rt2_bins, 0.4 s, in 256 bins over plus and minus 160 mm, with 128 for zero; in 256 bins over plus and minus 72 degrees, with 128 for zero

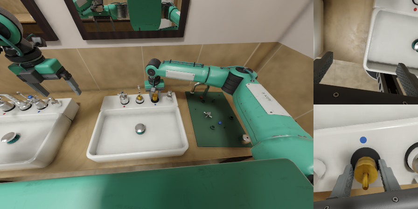R 606 -29 131, 0 -1 -100, -7 100 -1, 43. L 446 333 351, 0 0 -100, 0 -100 0, 110. Base. Camera 132 -4 628, 63 -5 -77, -8 -100 0

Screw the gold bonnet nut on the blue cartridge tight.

0 128 128 128 128 128 148 154 128 128 128 128 128 128 0 128 128 128
